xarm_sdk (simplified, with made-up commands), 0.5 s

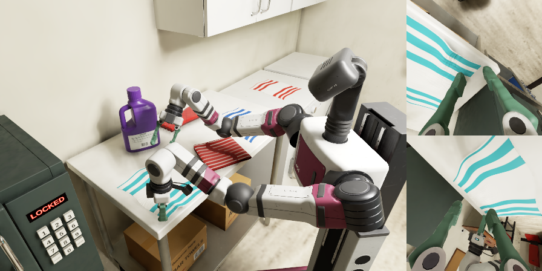R 572 -246 143, 42 46 -79, -91 27 -33, 50. L 570 -10 38, 8 -9 -99, -8 99 -9, 36. Camera 471 628 727, -6 -84 -54, -100 8 -2
right.set_servo_cartesian([572.1, -246.0, 142.7, -157.4, 31.7, -94.0])
right.set_gripper_position(425)
left.set_servo_cartesian([570.3, -9.8, 38.2, -174.6, 3.9, -174.9])
left.set_gripper_position(307)

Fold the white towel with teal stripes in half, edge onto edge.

right.set_servo_cartesian([572.2, -245.6, 142.7, -157.5, 31.7, -94.0])
left.set_servo_cartesian([569.6, -8.4, 25.2, -179.1, 3.8, -175.5])
left.set_gripper_position(444)
